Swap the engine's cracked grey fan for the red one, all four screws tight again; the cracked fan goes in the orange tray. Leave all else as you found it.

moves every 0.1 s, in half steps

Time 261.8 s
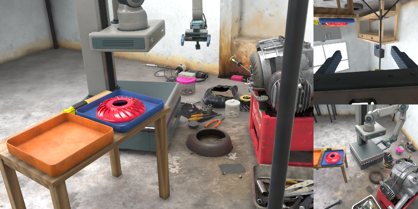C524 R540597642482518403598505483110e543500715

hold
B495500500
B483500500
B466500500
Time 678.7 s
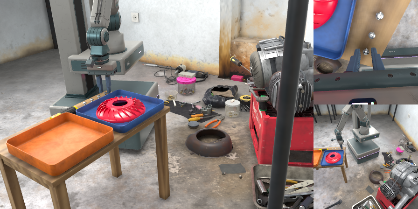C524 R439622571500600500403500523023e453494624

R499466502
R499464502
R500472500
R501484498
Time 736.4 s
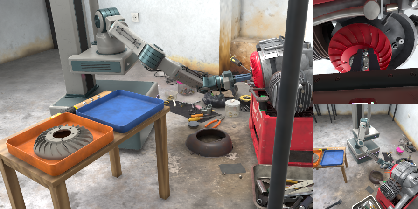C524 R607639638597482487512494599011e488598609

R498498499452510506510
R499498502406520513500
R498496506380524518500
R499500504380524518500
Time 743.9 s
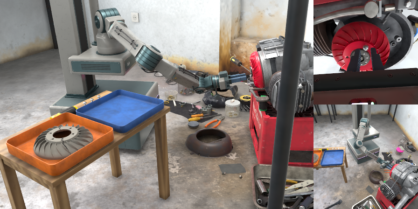C524 R602640639597482486514495599021e485599607

R475504503499500502500
R446508504494502505500
R415504492482508514500
R395496479469512524500
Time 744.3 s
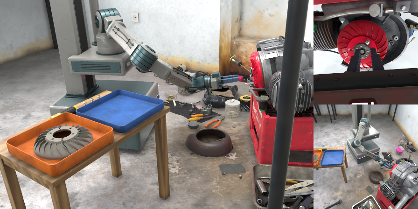C524 R590641638598487483517504598021e480597603

R383486462459512537500
R380480452456510547500e442370447
R380476442453508554500
R382474436452504562500
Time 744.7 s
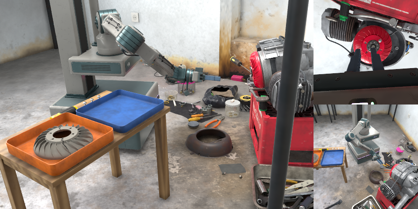C524 R566637628596513477516540590021e468574592

R385470433454500568500
R383468432458498574500
R382468431461492579500e445288551
R382466431466486580500e430306567
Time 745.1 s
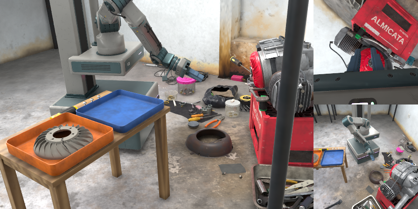C524 R546631616584547472491563577021e459532597

R383466435474480579500e446314595
R387466440480476578500e484322632
R384462440485470577500e507342650
R380458440490466575500
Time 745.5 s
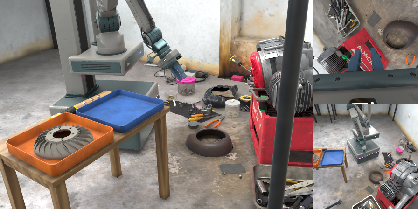C524 R520624602550583474441555559021e452499619

R376454441496460570500
R375452443501454567500
R372454443506450561500
R371456445508446555500
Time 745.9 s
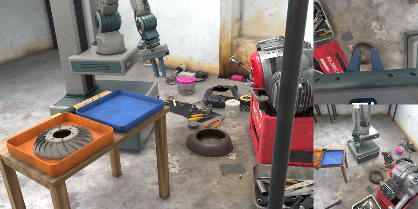C524 R495615591517597485408522534021e455485639

R368462445511442544500
R368466448513440535500
R370472449513436525500
R374476450511434516500
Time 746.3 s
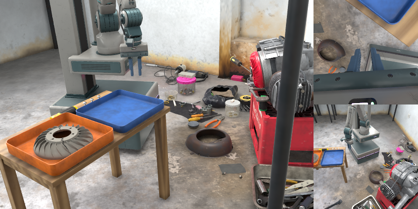C524 R469609580500600496400499492021e447484637

R374484447507432508500
R376488447504432501500
R385496446504436498500
R395504449502442497500
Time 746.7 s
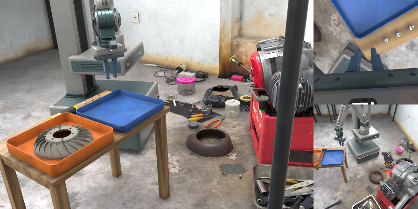C524 R445607569500600499414499450021e433486633

R415520457501452498500
R435534467501462498500
R463544479502476501500
R483546489502488501500
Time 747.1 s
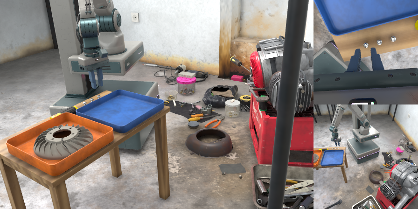C524 R433613563501600500427500432021e424492626

R497532498
hold
hold
hold
hold
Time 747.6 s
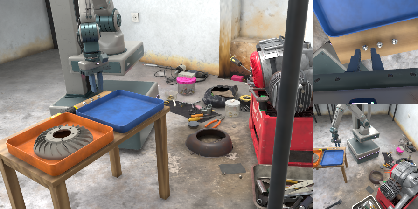C524 R433617563500600500428500430021e424494623

R502510501
R502522504
R502530504
R502528501
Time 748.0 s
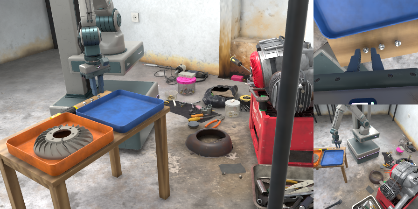C524 R433621564500600500428500430021e424495621

R500524500
R500520500
hold
hold
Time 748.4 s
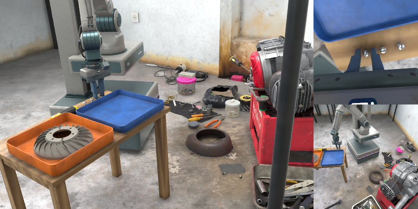C524 R433625564500600500428500430021e424497619

R500500500
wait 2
R500502500
R500504500
R500508500
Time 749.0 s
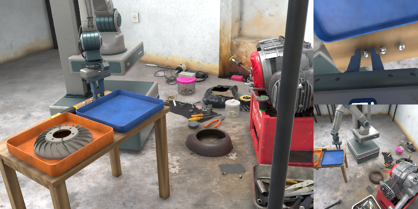C524 R433625564500600500428500430021e424497618

R500508500
R500510500
R500508500
R500508500
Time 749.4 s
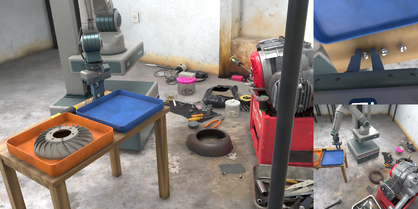C524 R433627564500600500428500430021e424498617

R500500500
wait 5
R502494501
R502486501
R500484500
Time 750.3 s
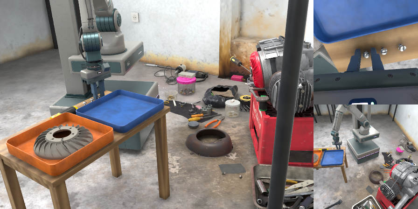C524 R434626564500600500428500430021e424498618

R500488500
R500492500
hold
hold
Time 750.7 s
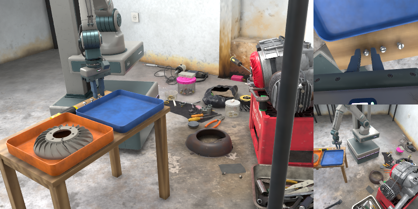C524 R433624564500600500428500430021e424497619

hold
R500500500500500500478
hold
hold
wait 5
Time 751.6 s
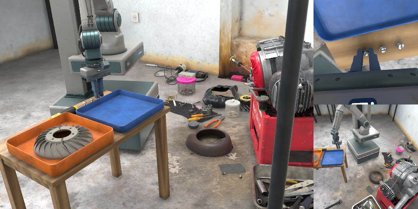C524 R433624564500600500428500430012e424497619

R500472500
R506446502498498499500
R530426513494488495500
R561432529489478489500
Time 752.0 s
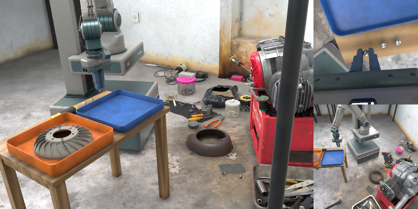C524 R437613565502600497432500427012e425492625

R594448542484468485500
R614474548481462482500
R630494548480458480500
R634502546477458477500
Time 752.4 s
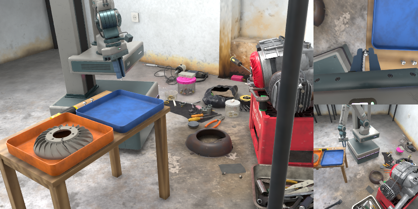C524 R460608575517598487453496412012e427485636

R635512544476460476500
R635520544474460475500
R632528545474460475500
R631532546472462474500
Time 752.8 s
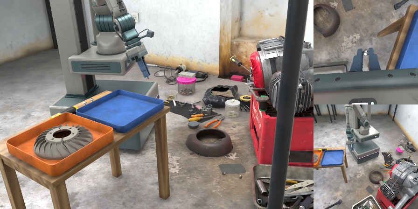C524 R487612584537590477477485404012e428486634

R629536549470464474500
R629540552468466473500
R627542555466466471500
R623542560466468471500
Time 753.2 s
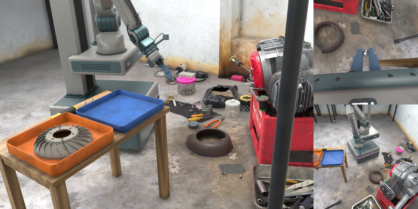C524 R512620595558575470495466406012e437495621

R618542564464470472500
R618542566461470472500
R616542570456470471500
R612540574452472470500
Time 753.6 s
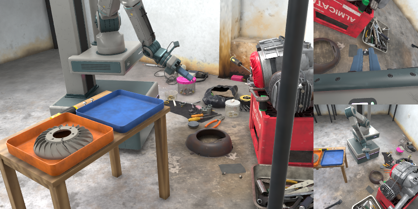C524 R535628608577554466505441419012e458512608

R608536579448474470500e631638468
R607532583446472468500e631642491
R607524588440472466500e633638517
R607516591435472467500e631624543
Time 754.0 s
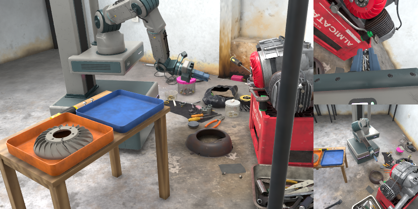C524 R556633626592521467502414449012e484539606

R607506591432474467500e622604564
R609500585432476470500e608582576
R610496573440480473500
R607494555450484479500
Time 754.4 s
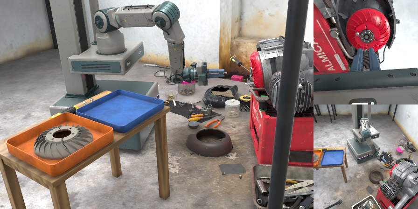C524 R578633642597490480488401491012e506556620

R596492529465490486500
R584490509479492491500
R568490497491496495500
R551492494e504502505
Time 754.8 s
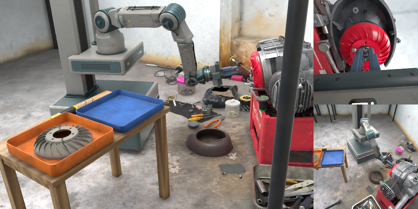C524 R594631645597481486481402504012e514560629

R528496494e500502500
hold
hold
hold
R516496495
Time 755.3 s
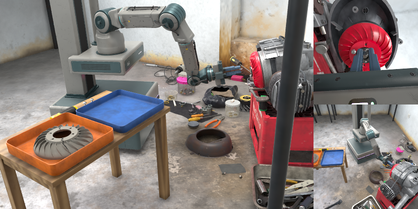C524 R596631644597482486482402503012e514560629

R530492491
R535492491
R525494494
R517498498
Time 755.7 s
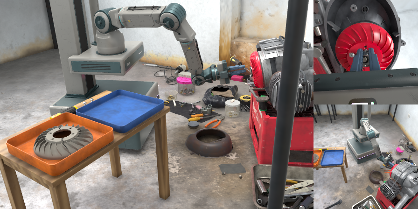C524 R602630642597482486482402503012e514560630

R508498499
hold
R501498498
hold
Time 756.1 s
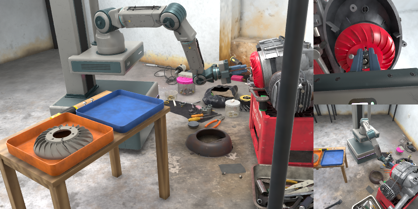C524 R603629642597482486482402503012e515560631

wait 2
R502500501
R504500501
R507500501
R507498498
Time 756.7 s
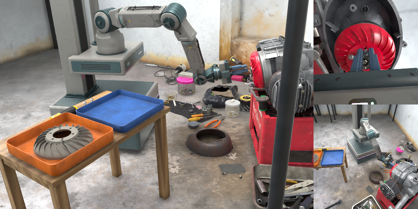C524 R604629642597482486482402503012e515560631

R507498498
R507498498497502500500
R506498499
R500500500500500500500
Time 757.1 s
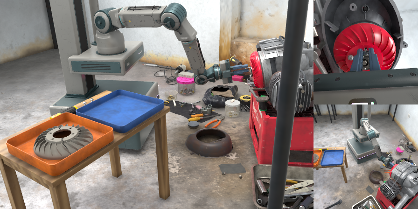C524 R605629642597482485482402504012e515560631

hold
hold
hold
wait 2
R502500501548492494500
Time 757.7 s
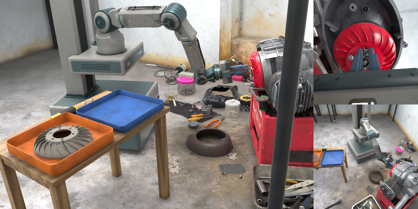C524 R605629642597482486482402504012e515560631

R504500501597482486500
R504500501623478482500e455544434
R503498500624476480500
R503498500626476481500
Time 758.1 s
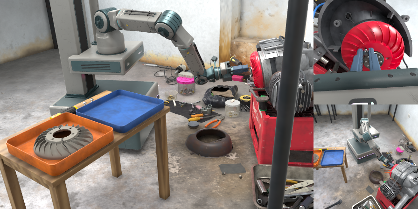C524 R605630642597482485477428435012e508567620

R503498500626476481500
R503500500625476483500e450560454
R501500498623476482500
R500500500623476482500
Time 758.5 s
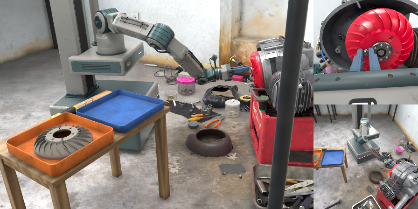C524 R606630642597482485486507401012e498579611

R500498500623476482500e448568472
R497500500623476482500
R498500499626476481500
R498500499626476481500e462556491
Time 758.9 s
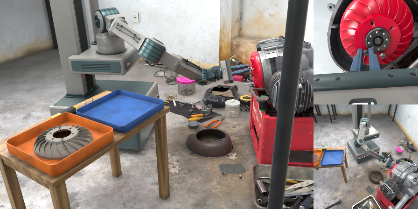C524 R606630642597482486506580441012e488592607

R498498499625476483500e478534496
R497498500625478483500e496506499
R497498500625478483500e503496500
R497498500623478482500e500498500
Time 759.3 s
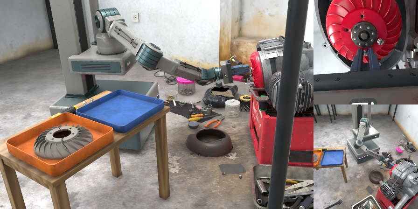C524 R606630642597482486521595525012e486596606

R497498500624476480500e496506499
R498498499626476481500e496506499
R497498498623478482500e498502499
R497498498603482484500e503494500
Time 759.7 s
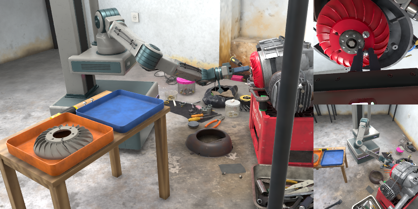C524 R606630642597482486520539590012e485597606

R497498498580486489500e506490499
R497498498546492493500
hold
hold
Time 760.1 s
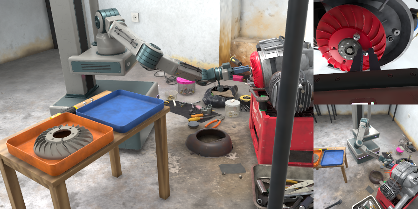C524 R606630642597482486514502599012e486596606

hold
hold
R495498496
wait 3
R497498498451512505500
R497498498402520512500
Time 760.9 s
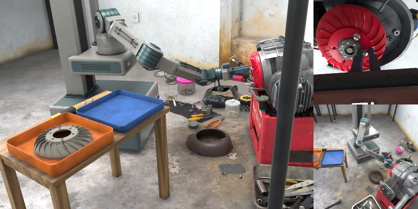C524 R606630642597482486516511598012e487595606

R497498498375524517500
R498500499374524519500e553424523
R498500499372524517500
R497500500372524517500
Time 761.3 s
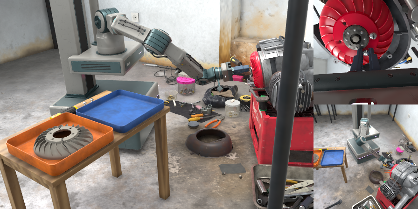C524 R606630642597482486523583551012e497580611

R497500500374524519500
R497502500376524520500
R496502499377522518500
R496504499377522518500
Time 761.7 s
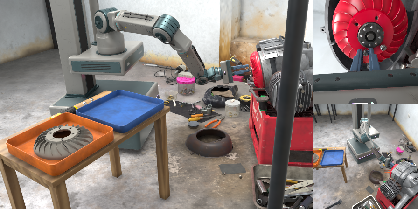C524 R606630642597482485515596476012e507569620

R496504499376524520500
R496504499376524520500
R494506501376524520500
R494506501376524520500
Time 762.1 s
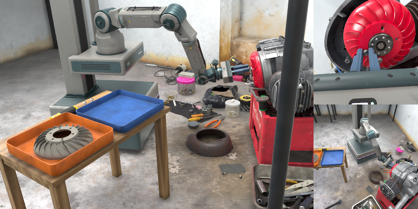C524 R606629642597481486493534406012e516560632

R496506499376524520500
R494506498376522520500
R497504498376524520500
R497502498376524520500
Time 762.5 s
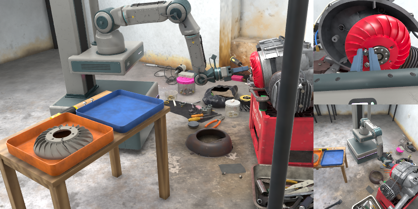C524 R605629642597481487480460411012e523556648

R497502498376526520500
R498500499380524518500
R500498503398520514500e517506566
R500500503420514511500
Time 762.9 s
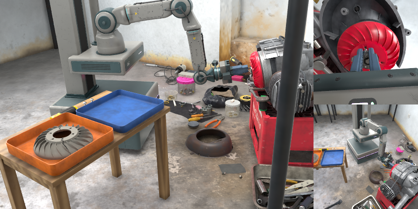C524 R605629642597482486479405476012e527555664

R499500502454508507500
R502500504
R502500501
hold
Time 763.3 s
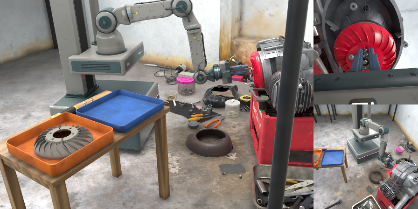C524 R605629642597482486482402504012e528555668

R498500499
R496500499
R493502499
R494502501
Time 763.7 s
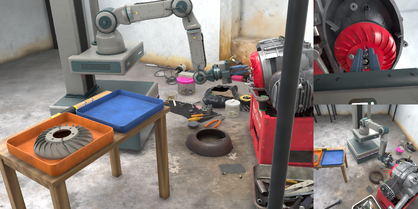C524 R604629642597482486482402504012e528555667

hold
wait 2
R498500499
hold
R500500497
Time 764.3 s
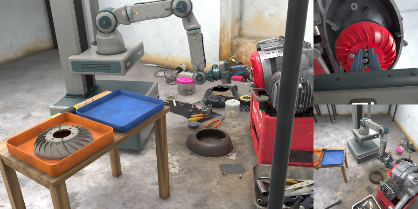C524 R604630642597482486482402504012e528555667

hold
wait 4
R503498500
R506498499
R508498499
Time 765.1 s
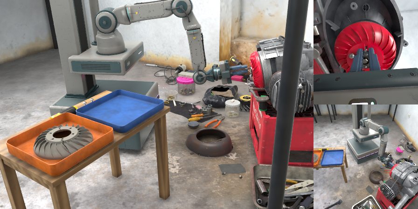C524 R604629642597482486482402504012e528555667

R507498498
R507498498
R500500500
hold
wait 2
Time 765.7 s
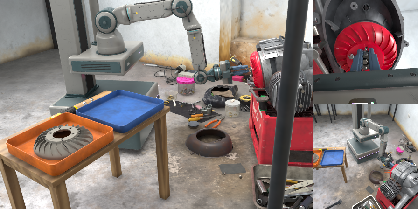C524 R605629642597482486482402504012e528556667

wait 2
R494500501
R490500500
hold
R496500499
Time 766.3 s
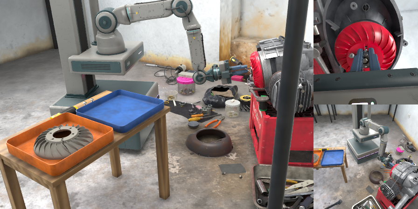C524 R604629642597482486482402504012e528555667

hold
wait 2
R500500503
R501500506
R501500506
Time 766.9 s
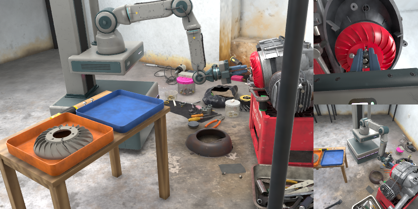C524 R604629642597482486482402504012e528555668

R500500503500502500500
hold
hold
hold
R501498498
